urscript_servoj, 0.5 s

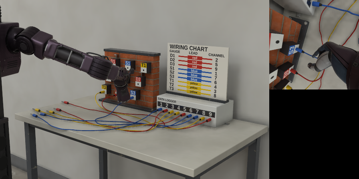R joints 24 69 -38 87 75 -42 139, 528 -384 87, 75 56 -36, -7 -48 -87, 12, tips 13 22 104, 13 56 105, 5 37 62, -8 34 55, -19 34 49. Torso joints 719. Base. Camera -1294 -1157 561, 91 35 -22, 36 -93 0
servoj([0.4117, 1.2003, -0.6579, 1.5261, 1.3003, -0.7355, 2.4258])
rq_move(217)
set_thumb([0.013, 0.022, 0.104])
set_index([0.013, 0.056, 0.105])
set_middle([0.005, 0.037, 0.062])
set_ring([-0.008, 0.034, 0.055])
set_little([-0.019, 0.034, 0.049])
set_torso([0.719])
set_base([0.000, 0.000, 0.0000])

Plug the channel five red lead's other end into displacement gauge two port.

servoj([0.4891, 1.0400, -0.7543, 1.8544, 0.7275, -0.9147, 2.4738])
set_little([-0.018, 0.034, 0.049])
set_base([0.000, 0.000, -0.0001])
